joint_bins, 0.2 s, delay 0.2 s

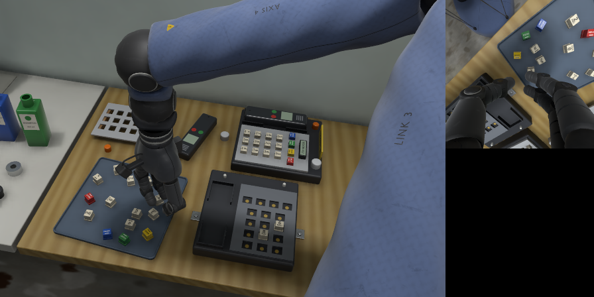R joints 117 15 -114 121 -64 15 142, 581 35 82, -2 -3 -100, 62 78 -3, 17, tips 0 -21 176, 15 19 178, -15 19 178. Torso joints 576. Base. Camera 64 -184 806, 69 14 -71, 25 -97 6

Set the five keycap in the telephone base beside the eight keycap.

125 123 128 125 129 125 130 29 128 128 128 128 128 128 128 128 128 128 128 128 128
